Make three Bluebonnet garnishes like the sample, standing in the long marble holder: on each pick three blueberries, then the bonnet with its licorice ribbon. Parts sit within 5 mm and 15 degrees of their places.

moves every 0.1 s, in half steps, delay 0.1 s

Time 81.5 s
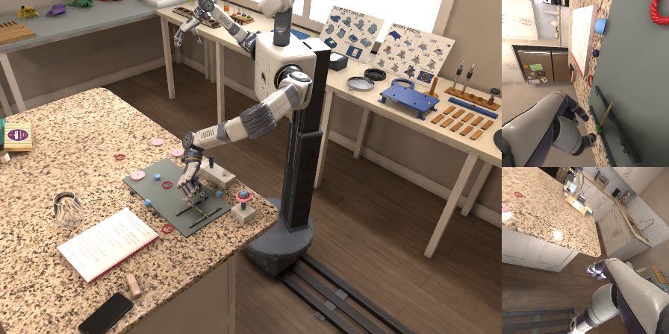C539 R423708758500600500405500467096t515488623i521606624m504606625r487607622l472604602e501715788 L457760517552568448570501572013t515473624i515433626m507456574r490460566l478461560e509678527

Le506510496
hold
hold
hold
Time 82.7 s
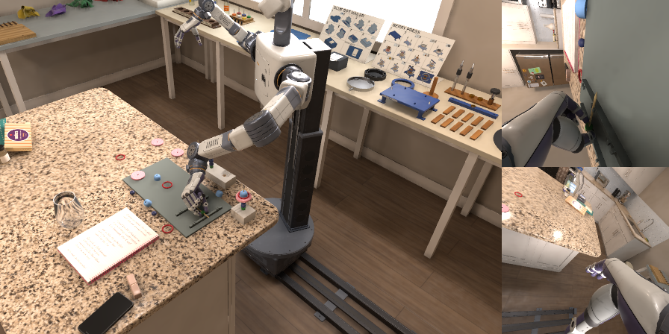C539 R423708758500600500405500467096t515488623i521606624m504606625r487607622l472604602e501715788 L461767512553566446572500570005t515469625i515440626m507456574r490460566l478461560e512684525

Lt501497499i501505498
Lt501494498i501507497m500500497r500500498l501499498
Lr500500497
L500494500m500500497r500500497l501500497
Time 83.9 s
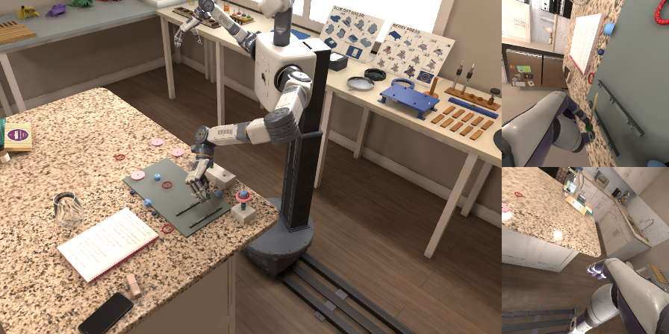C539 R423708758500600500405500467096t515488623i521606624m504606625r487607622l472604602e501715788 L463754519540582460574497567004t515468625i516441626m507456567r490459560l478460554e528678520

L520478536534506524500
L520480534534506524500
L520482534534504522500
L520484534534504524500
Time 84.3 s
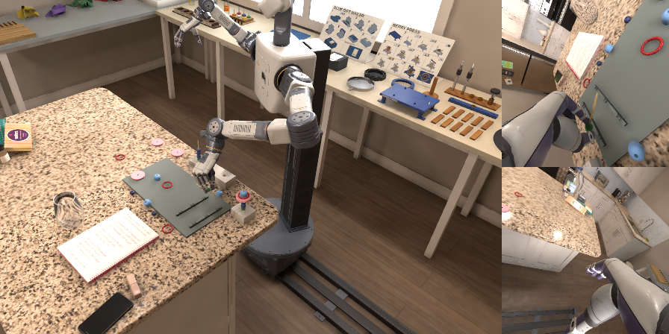C539 R423708758500600500405500467096t515488623i521606624m504606625r487607622l472604602e501715788 L466750527524595478577495563004t515468625i516441626m507456566r490459559l478459554e545679518

L518486534534506524500
L520490534534506524500
L520490534532506524500
L520492534534504524500
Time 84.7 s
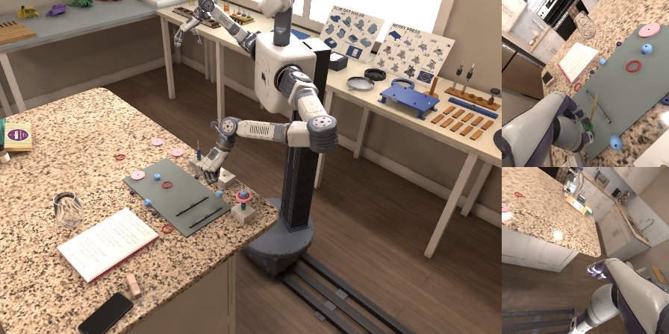C539 R423708758500600500405500467096t515488623i521606624m504606625r487607622l472604602e501715788 L469748534507600499580494559004t515468625i516441626m507456566r490459559l478459554e561683518

L520494536534506524500
L520494536534506524500
L520496536534506524500e574534528
L520496538534504524500e570530528
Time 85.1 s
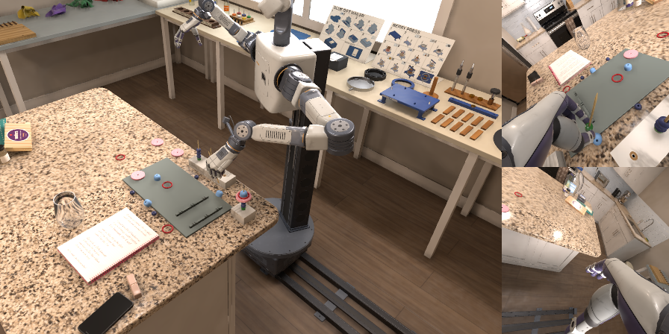C539 R423708758500600500405500467096t515488623i521606624m504606625r487607622l472604602e501715788 L473746542492597521583495555004t515468625i516441626m507456566r490459559l478459554e576688522

L520498542534504524500e566528530
L524502544534506524500e560524534
L524506546534506524500e560522534
L524512548532504522500e550512530
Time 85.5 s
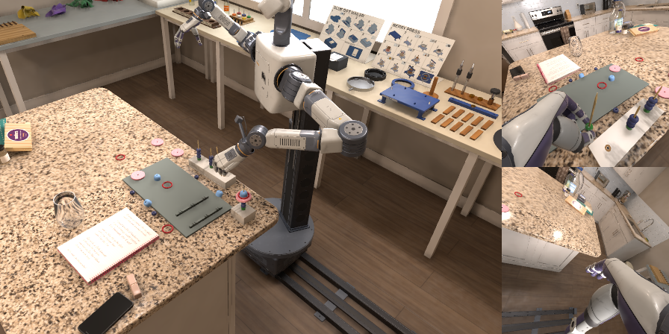C539 R423708758500600500405500467096t515488623i521606624m504606625r487607622l472604602e501715788 L476746551477588543586497551004t515468625i516441626m507456566r490459559l478459554e588694528

L522522546528504520500e532500522
L514526532520504514500e514486508
L508534516512502508500e498478496
L502528504e488484492
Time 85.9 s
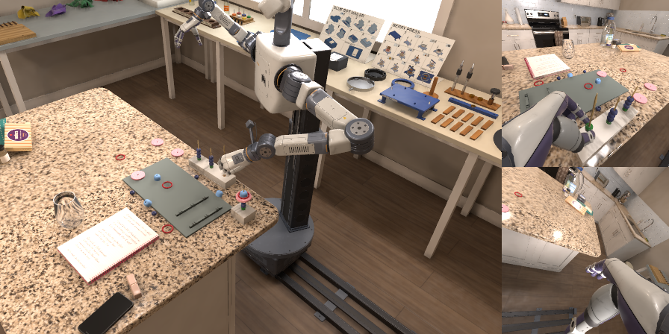C539 R423708758500600500405500467096t515488623i521606624m504606625r487607622l472604602e501715788 L479749560469576557587500549004t515468625i516441626m507456566r490459559l478459554e595694533

Le492490494
hold
hold
hold
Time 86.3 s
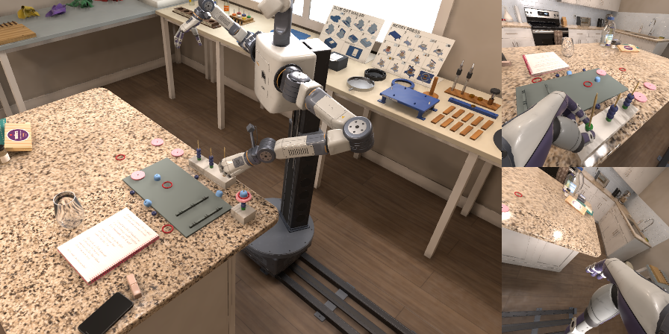C539 R423708758500600500405500467096t515488623i521606624m504606625r487607622l472604602e501715788 L479752560468575558587500549004t515468625i516441626m507456566r490459559l478459554e594692531

L500502500
L498506500
L498510500500500498500
L498510500
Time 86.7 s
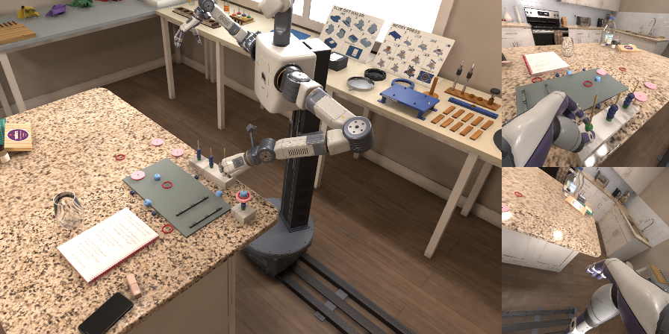C539 R423708758500600500405500467096t515488623i521606624m504606625r487607622l472604602e501715788 L479753560468575557587500549004t515468625i516441626m507456566r490459559l478459554e594692531

hold
L500504500
L500504500
hold
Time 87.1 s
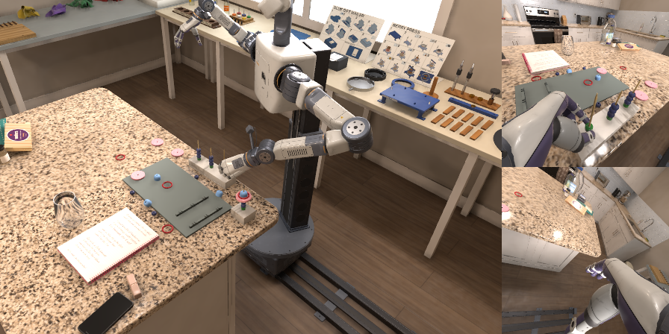C539 R423708758500600500405500467096t515488623i521606624m504606625r487607622l472604602e501715788 L479754560469576558587499549004t515468625i516441626m507456566r490459559l478459554e593692531

L500504500
L500504498
L500504498
L500504500e494492496
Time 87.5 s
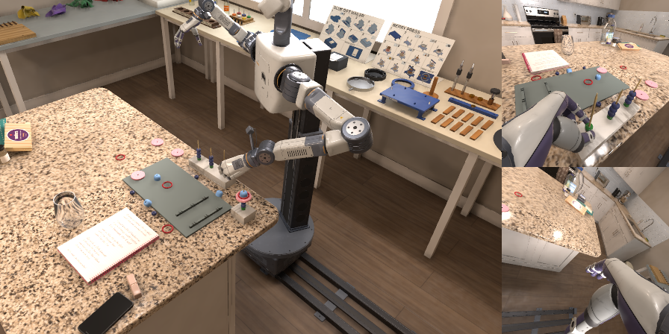C539 R423708758500600500405500467096t515488623i521606624m504606625r487607622l472604602e501715788 L479755560469576558587499549004t515468625i516441626m507456566r490459559l478459554e593692530

L500504500e492492496
L500504500e492492496
L500504500
Lt502494498i501505498r500499500
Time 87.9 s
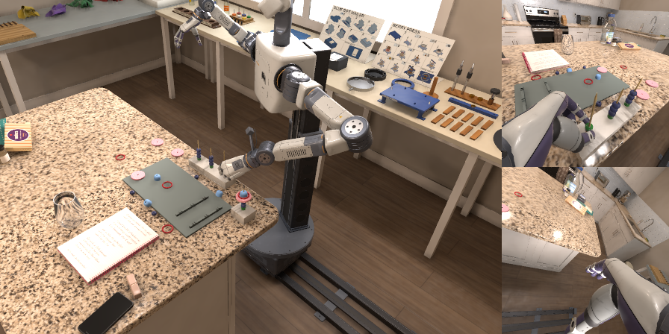C539 R423708758500600500405500467096t515488623i521606624m504606625r487607622l472604602e501715788 L479756560469576558587499549004t515468625i516441626m507456566r490459559l478459554e592691530

hold
hold
hold
L500510500
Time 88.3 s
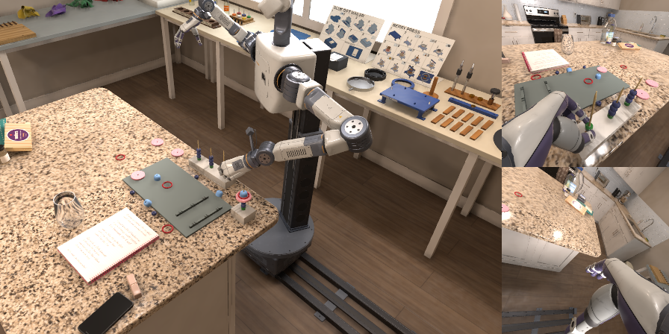C539 R423708758500600500405500467096t515488623i521606624m504606625r487607622l472604602e501715788 L479756560469576558587499549004t516468624i516441625m507456566r490458559l478459554e591691530

L500518500
L500522500
L500518500t500495499i500504499
L500514500t500498500i500501500
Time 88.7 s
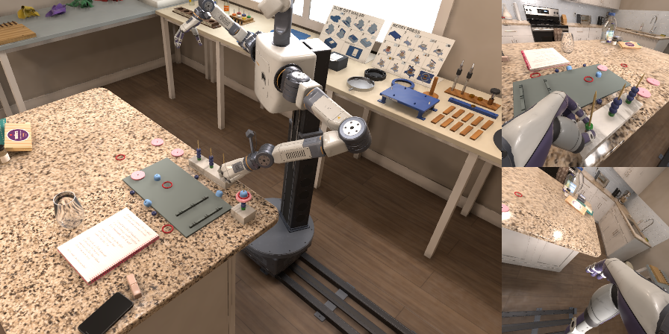C539 R423708758500600500405500467096t515488623i521606624m504606625r487607622l472604602e501715788 L479759560469576558587499549004t516468624i516441625m507456566r490458559l478459554e590691529

Lt500501500i500499500
Lt500503500i500497500
Lt500505500i500496500
hold
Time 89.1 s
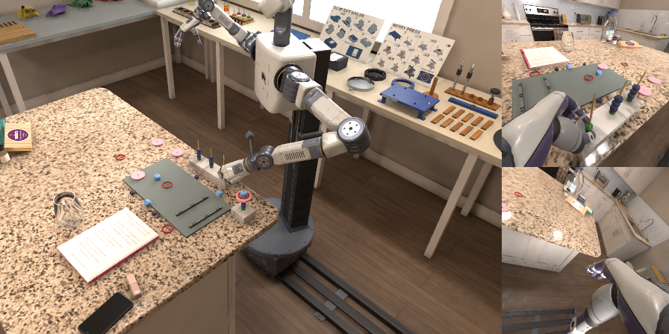C539 R423708758500600500405500467096t515488623i521606624m504606625r487607622l472604602e501715788 L479760560469576558587499549008t516470624i516439626m507456566r490458559l478459554e589691529

Lt500502500i500496500m500501503r500500502l500500502
Li499497500m500502504r500500503l500500503
Lt499500500m500502504r500499503
Lm500501503r500500502
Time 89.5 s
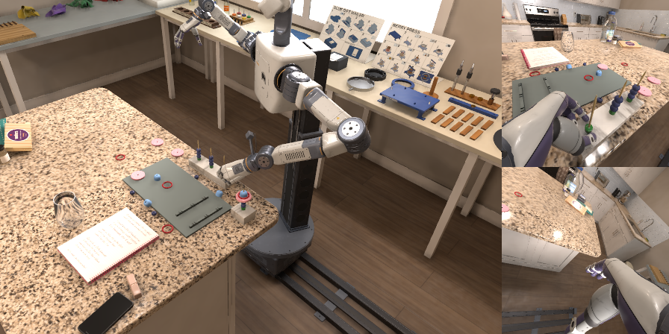C539 R423708758500600500405500467096t515488623i521606624m504606625r487607622l472604602e501715788 L479760560469576558587499549012t516473624i515434626m507457569r490458562l478459556e589691529

Lr500500502l500500501
Lm499500502l500500501
Lm499499502r500500502
Lr500501501l501500501
Lr500501501
Lm500499501r500501501l500501501
L502490494m500499501l500501501
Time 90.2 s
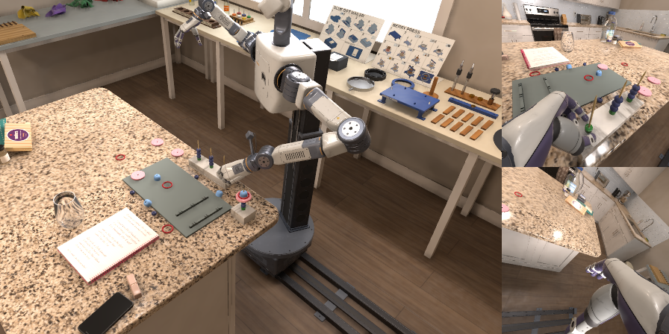C539 R423708758500600500405500467096t515488623i521606624m504606625r487607622l472604602e501715788 L479760560469576558587499549012t515473624i515433626m506457573r490459565l478460558e589691529

L508472484
L504460474500496498500t500502500i500498500
L488462468500490496500
L466472462498480494500
